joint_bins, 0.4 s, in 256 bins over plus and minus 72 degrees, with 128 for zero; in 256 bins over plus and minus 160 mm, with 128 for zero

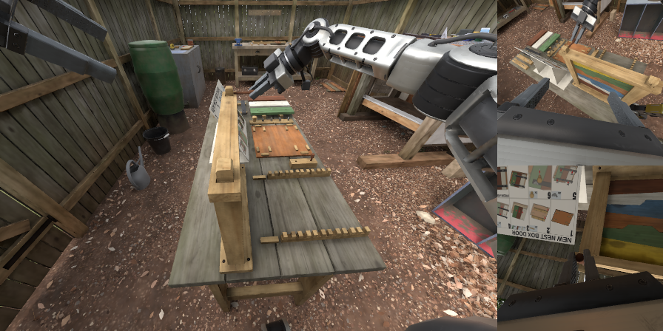R joints 104 32 -98 53 -45 60 102, 654 -141 345, 35 66 -66, -92 12 -37, 15. L joints 79 38 -24 104 -89 98 -21, 460 141 484, 43 -66 -61, -90 -28 -33, 110. Torso joints 396. Base. Head -11 41. Camera 123 -17 517, 74 -15 -66, -20 -98 0

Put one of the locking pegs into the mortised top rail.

128 124 128 127 127 126 130 0 128 128 128 128 128 128 128 255 128 128 128 128 128 128
